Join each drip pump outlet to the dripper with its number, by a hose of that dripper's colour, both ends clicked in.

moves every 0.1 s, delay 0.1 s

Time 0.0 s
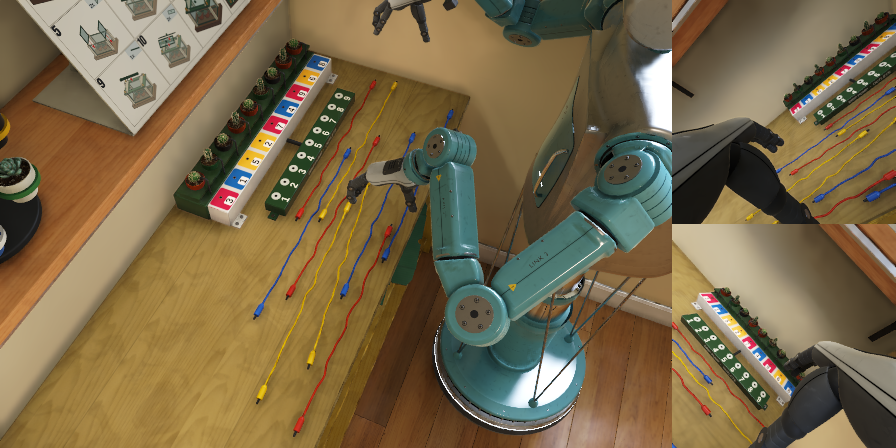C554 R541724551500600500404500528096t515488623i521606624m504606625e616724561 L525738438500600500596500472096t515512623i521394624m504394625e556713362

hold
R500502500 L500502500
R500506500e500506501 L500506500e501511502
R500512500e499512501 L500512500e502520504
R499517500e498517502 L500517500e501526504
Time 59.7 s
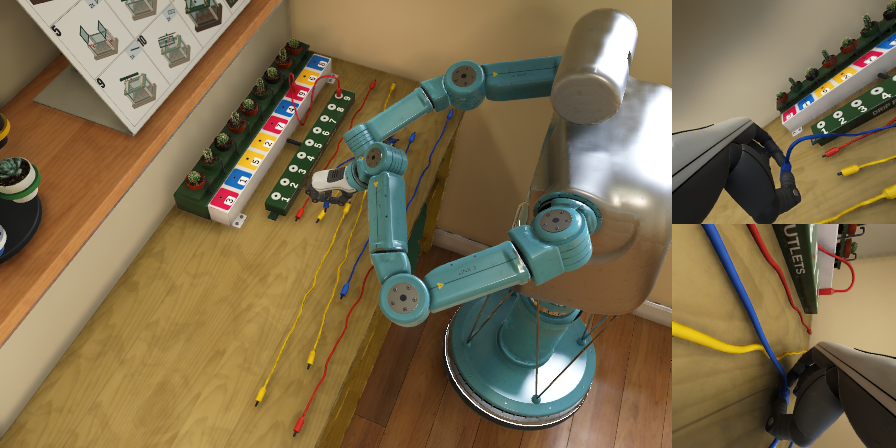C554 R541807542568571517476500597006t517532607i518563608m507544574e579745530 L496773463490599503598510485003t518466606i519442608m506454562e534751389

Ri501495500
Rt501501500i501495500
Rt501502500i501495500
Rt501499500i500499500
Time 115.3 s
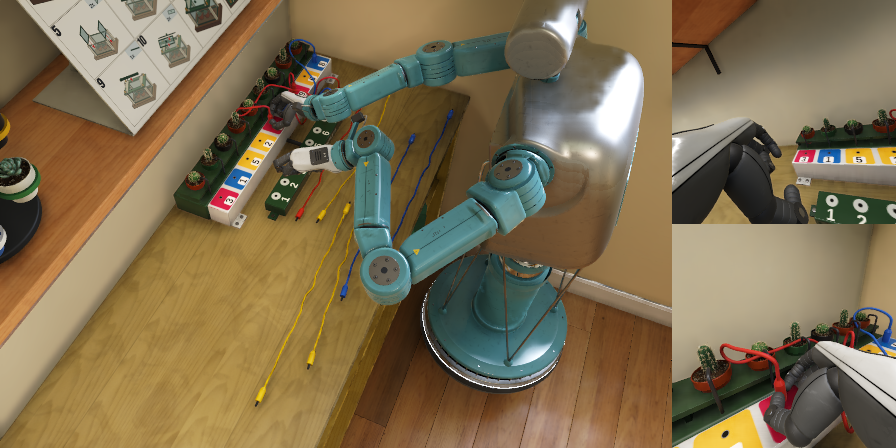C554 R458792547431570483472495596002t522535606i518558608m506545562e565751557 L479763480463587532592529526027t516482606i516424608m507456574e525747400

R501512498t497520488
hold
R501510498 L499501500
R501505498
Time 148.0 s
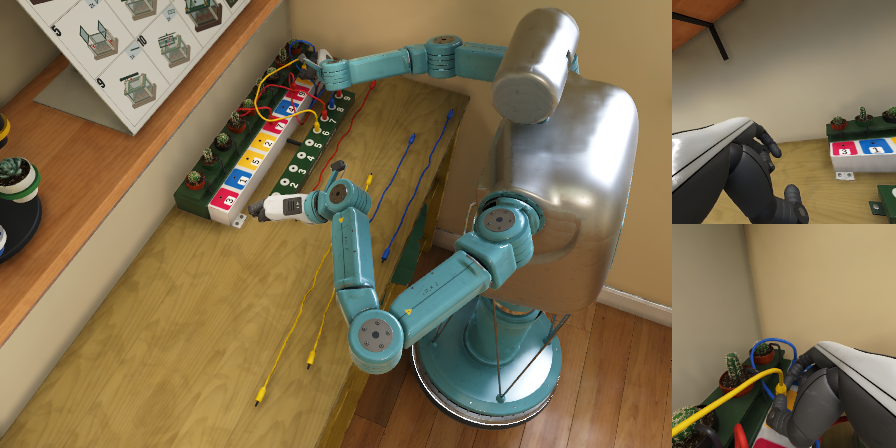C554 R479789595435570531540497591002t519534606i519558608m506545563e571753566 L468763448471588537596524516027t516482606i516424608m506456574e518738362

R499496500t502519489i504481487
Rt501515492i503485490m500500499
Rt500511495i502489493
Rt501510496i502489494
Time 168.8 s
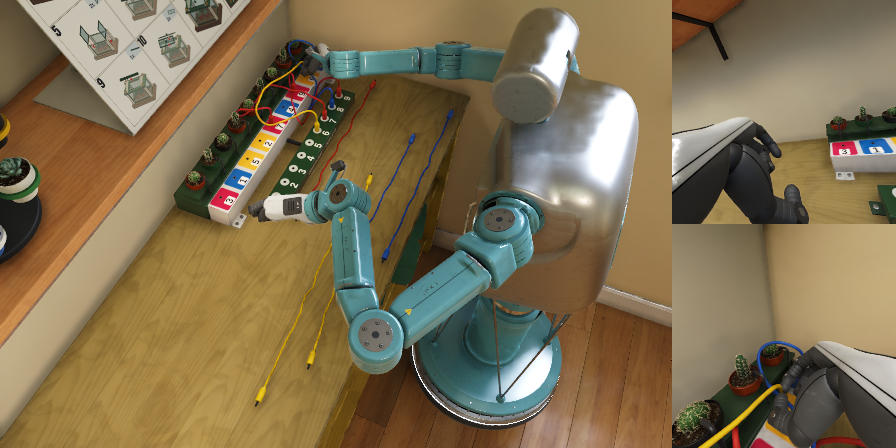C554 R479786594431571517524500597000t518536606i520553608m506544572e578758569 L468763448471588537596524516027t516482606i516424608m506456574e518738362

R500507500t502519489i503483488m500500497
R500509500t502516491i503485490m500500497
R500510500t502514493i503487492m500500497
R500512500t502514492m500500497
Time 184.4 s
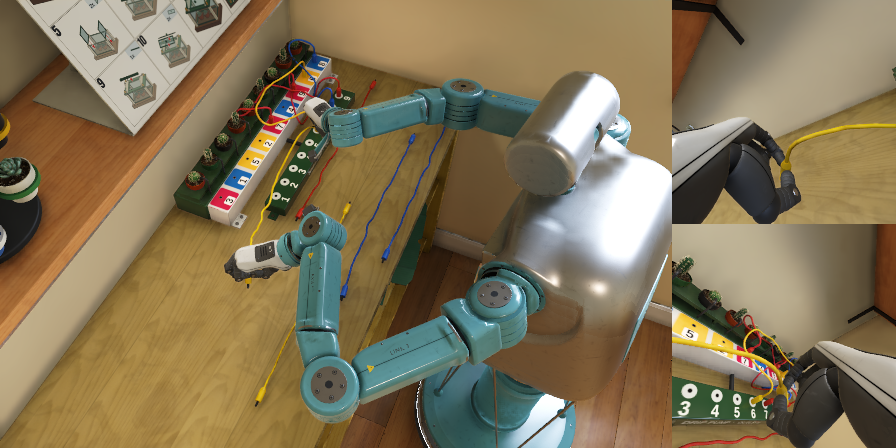C554 R490766519504592538451468581003t518534606i519558608m506546562e572736504 L453766414473596502595527514002t518466606i519442608m507455562e499737341

B537520467
B527515476
B515509486
hold
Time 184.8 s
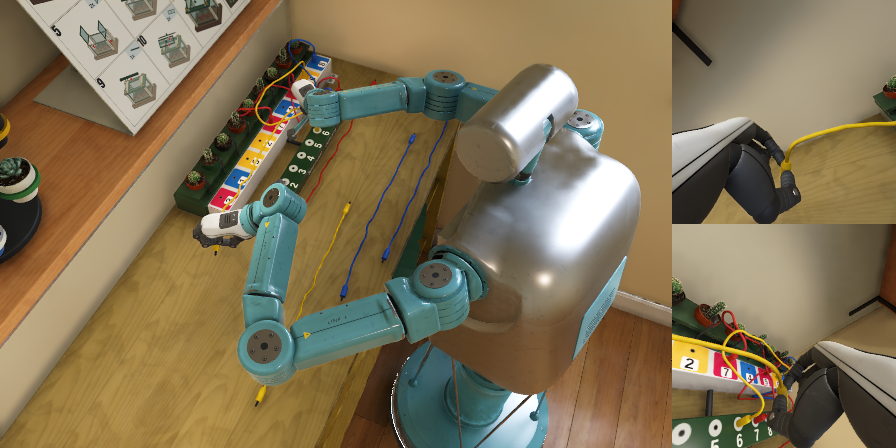C554 R484766533507592538458468585003t518534606i519558608m506546562e563736512 L437766431473596504596527505002t518466606i519442608m507455562e474737357

hold
L501499499
hold
hold
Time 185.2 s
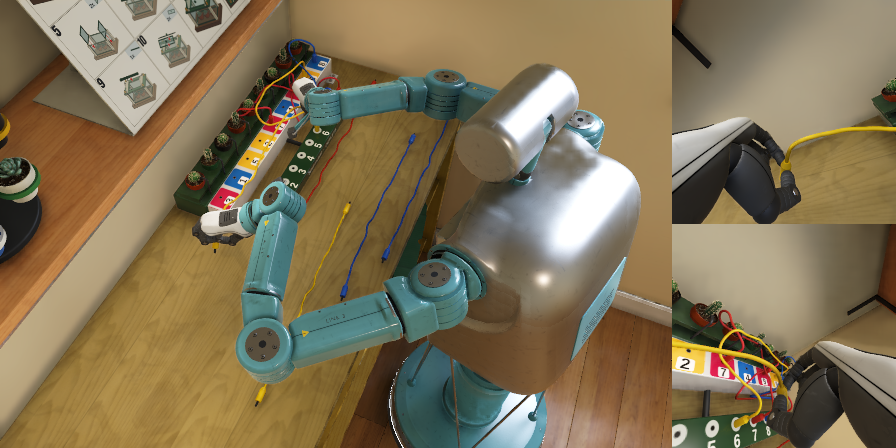C554 R485766533507592538459468585003t518534606i519558608m506546562e562736512 L438765431473596504596527505002t518466606i519442608m507455562e472736358

Rt499509496m500500501
hold
hold
hold
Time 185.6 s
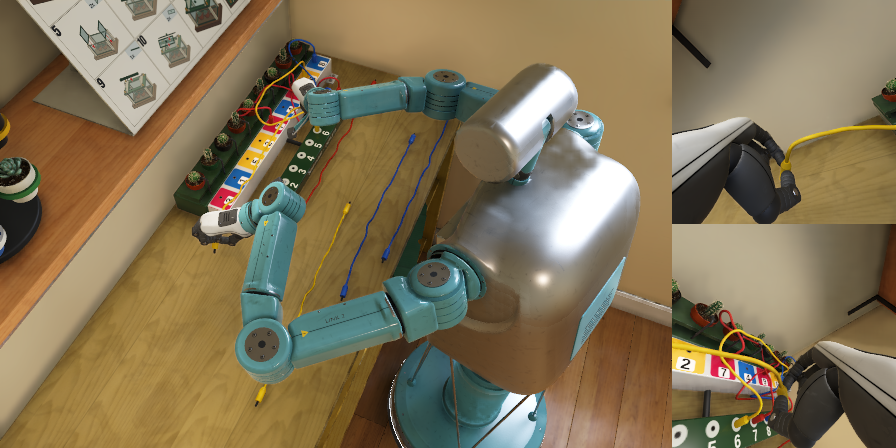C554 R484766533507592538459468585003t517534606i519558608m506546563e562736512 L438765431473596504596527505002t518466606i519442608m507455562e472737358

hold
hold
hold
hold
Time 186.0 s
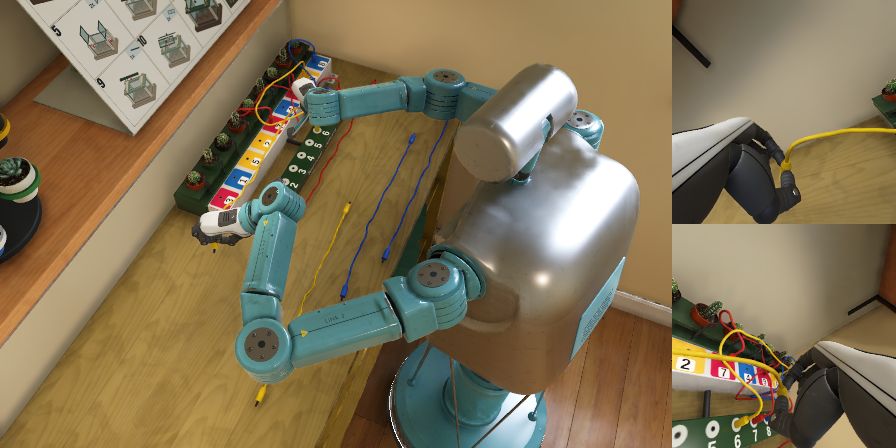C554 R484766533507592538459468585003t516534606i519558608m506546563e562736512 L438765431473596504596527505002t518466606i519442608m507455562e472737358

R501504502499504506500 L510499514507501498500
R503508504498508512500 L519499528514501497500
R503509505497510514500 L524498535517501496500
R503509505497510514500 L525498536518501496500
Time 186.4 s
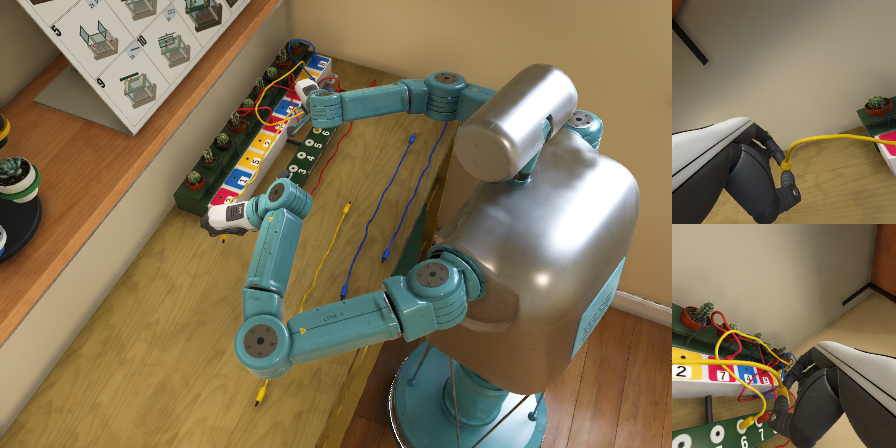C554 R485768534500593536469466589003t516534606i519558608m506546563e563738513 L443765440476596517597523507002t518466606i519442608m507455562e471738360

R503509504497510514500 L525498536519502496500e498508517
R503510504497511515500 L526499537518502496500e498509517
R503509505497511515500t502508496 L525499537518502496500e499511520
R503510505497510514500 L525499536518502496500e501514521
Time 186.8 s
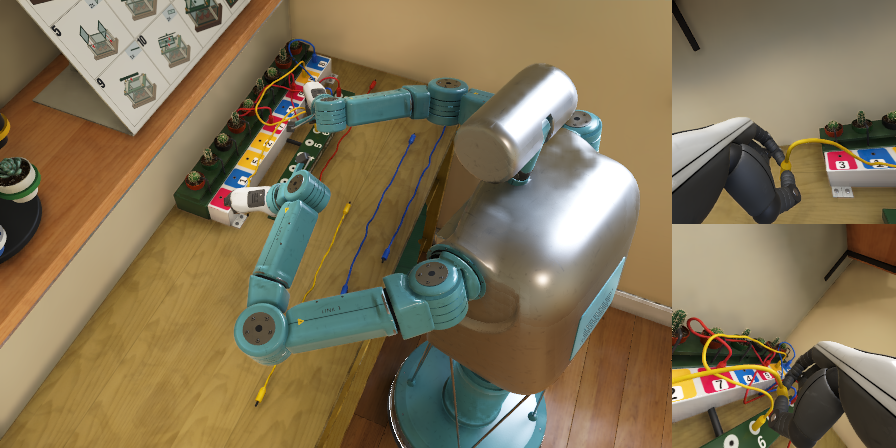C554 R485772536484593533491465593003t516534606i519558608m506546563e566744515 L455764456483589543598514510002t518466606i519442608m507455562e471742368

R503510504497510514500 L523498533517501496500e501514519
R503509504497510514500 L520498529515501497500e502512517
R503510504497510514500 L512500517509501498500
R502509504497510514500 L504500506
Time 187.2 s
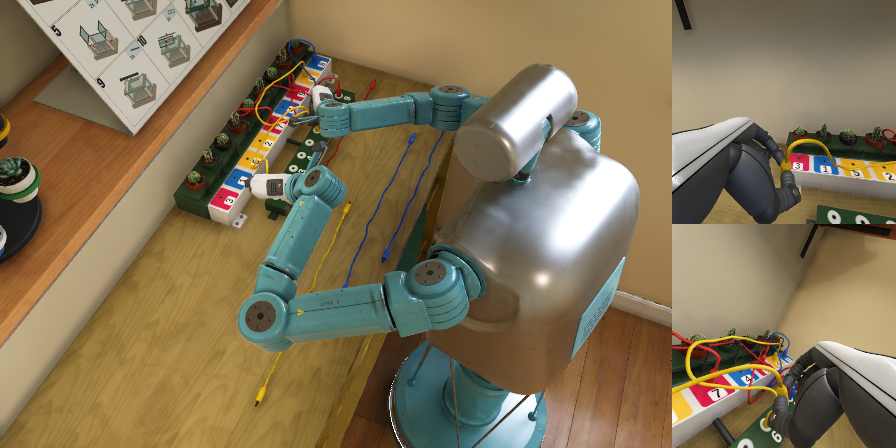C554 R486776538470590533512470594003t517534606i519558608m506546563e568749515 L464763470488577562599506510002t518466606i519442608m507455562e471748376

R502509504497510514500
R502510504498510514500
R503510504498510514500
R503509504497510514500
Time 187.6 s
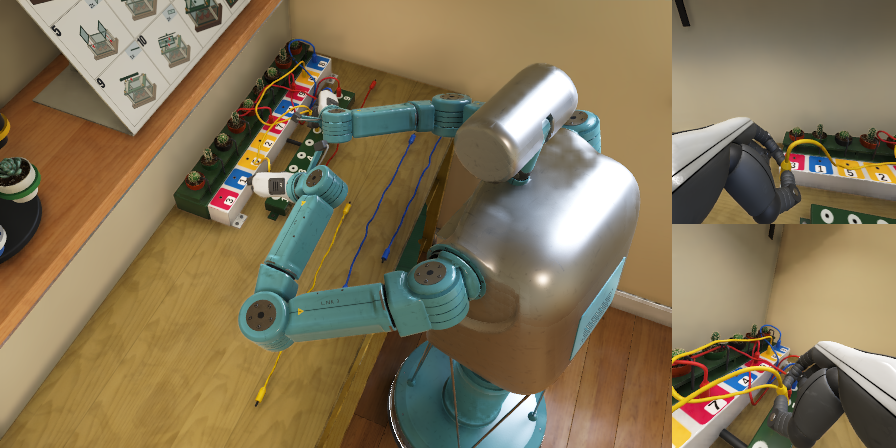C554 R487780540457583535532478592003t517534606i519558608m506546563e570754515 L465763471489577563599506510002t518466606i519442608m507455562e471748377

R502509505497510515500
R502509505497510515500
R502510504497510514500
R502509503498509513500e503507498
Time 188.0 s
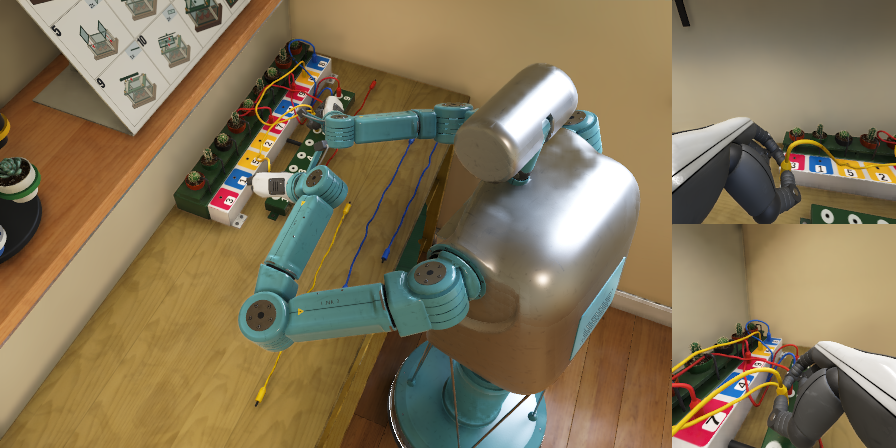C554 R487783542445574539549491587003t517534606i519558608m506546563e572760513 L465763471489577563599506510002t518466606i519442608m507455562e471748377

R501506502499506508500
R501502501
hold
hold
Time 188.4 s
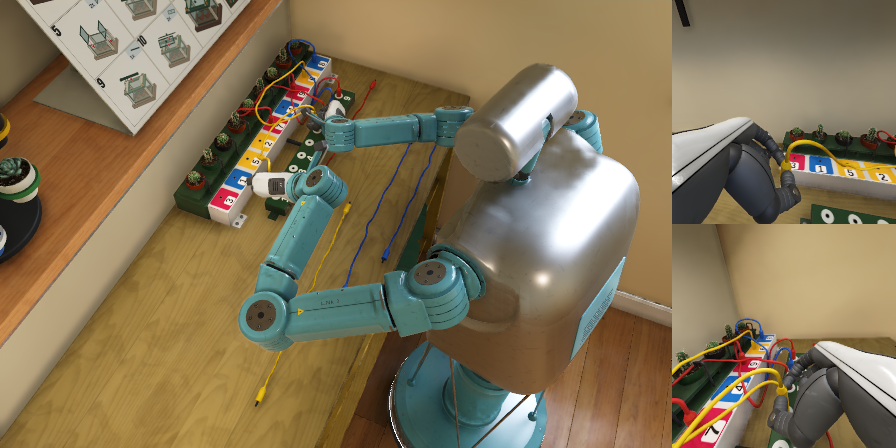C554 R488785543441568542556498583003t517534606i519558608m506546563e572762513 L465763471489577563599506510002t518466606i519442608m507455562e471748377

hold
hold
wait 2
R499501498
R493507489500500501500
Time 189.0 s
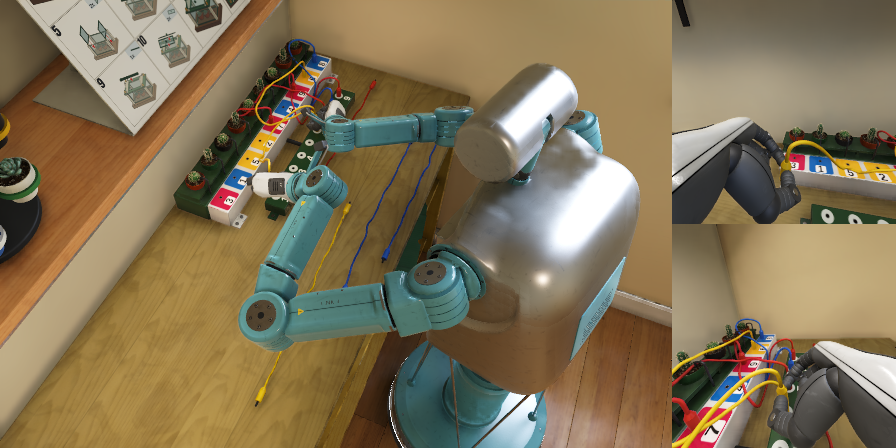C554 R488785543441569542556497583003t517534606i519558608m506546563e572762513 L465763471489577563599506510002t518466606i519442608m507455562e471748377

R487515481501500502500
R489519484502500502500
R495519492502500502500
R499513498
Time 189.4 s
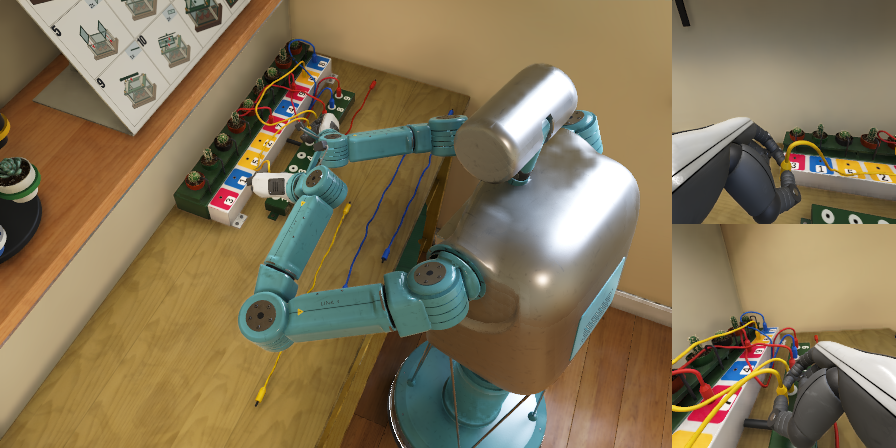C554 R483791537439566544556497583003t517534606i519558608m506546563e569763507 L465763471489577563599506510002t518466606i519442608m507455562e471748377

hold
hold
hold
R501500500
R501501500
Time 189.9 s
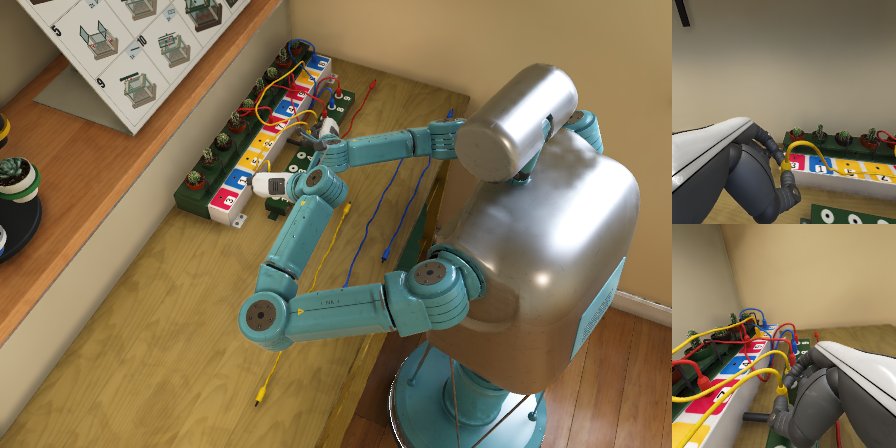C554 R483793537439566544556497583003t517534606i519558608m506546563e569765506 L465763471489577563599506510002t518466606i519442608m507455562e471748377

R501502500
R500503500
R500505500
R500506500
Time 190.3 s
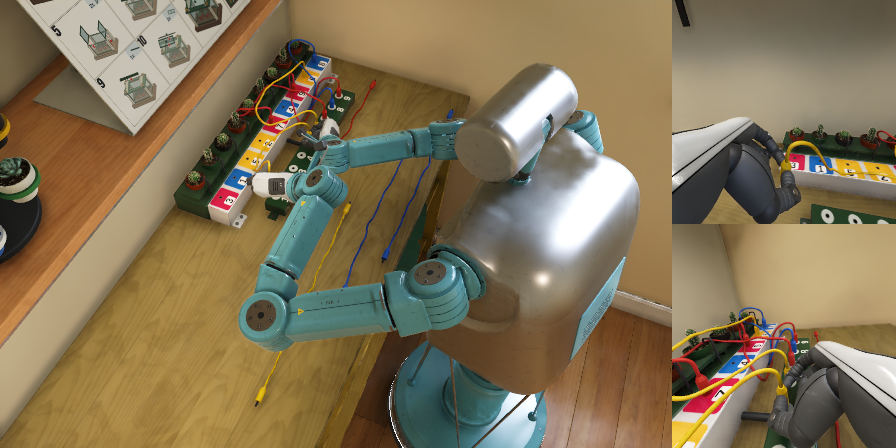C554 R484795537439566544556497583003t517534606i519558608m506546563e570765506 L465763471489577563599506510002t518466606i519442608m507455562e471748377

R500505500
Rt502511495i502490494
Rt501513493i502488492
Rt501515492i502486491
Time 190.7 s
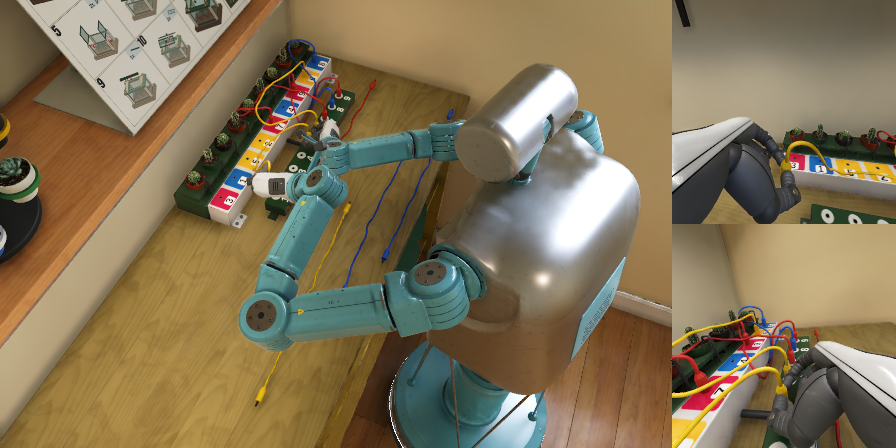C554 R484795537439566544556497583003t519534606i520558608m506546563e570766505 L465763471489577563599506510002t518466606i519442608m507455562e471748377

Rt501516491i502485490
Rt502519489i503482488
R500503501
R500505500
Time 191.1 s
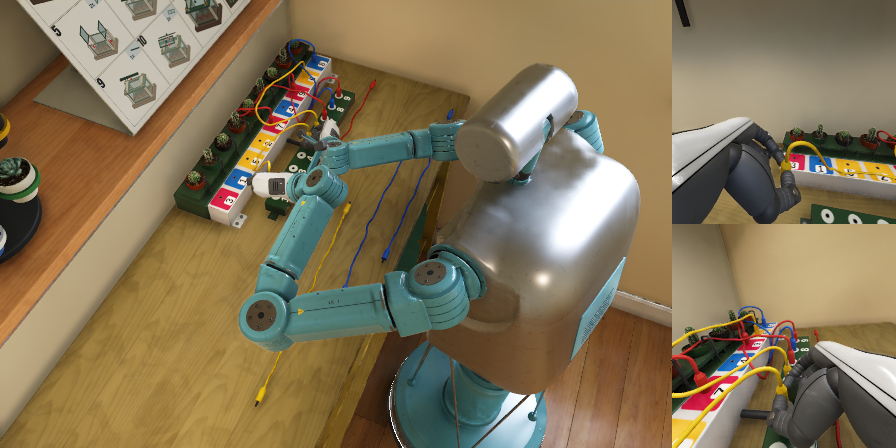C554 R484795537439566544556497583003t519534606i518558607m506546563e570766505 L465763471489577563599506510002t518466606i519442608m507455562e471748377

hold
hold
hold
R499508499e500499501
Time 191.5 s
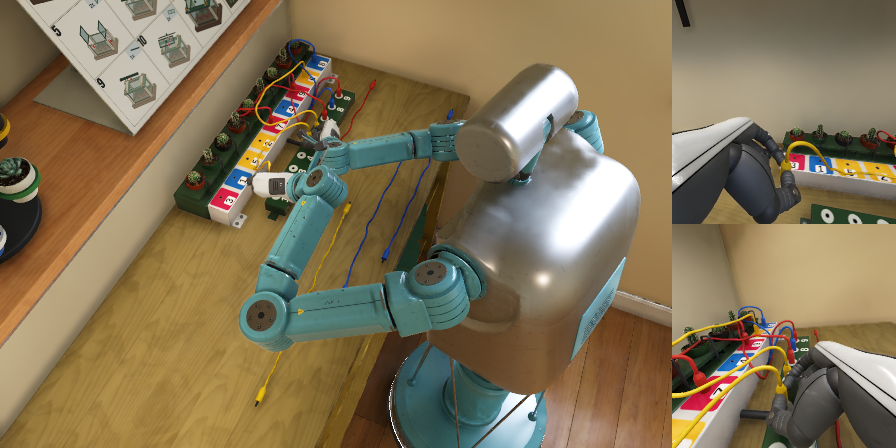C554 R484796537439565544556497583003t519534606i518558607m506546563e570766505 L465763471489577563599506510002t518466606i519442608m507455562e471748377

R499512499e499499501
R498513499e499498499
R499511499e499498499
R499510498e499499499
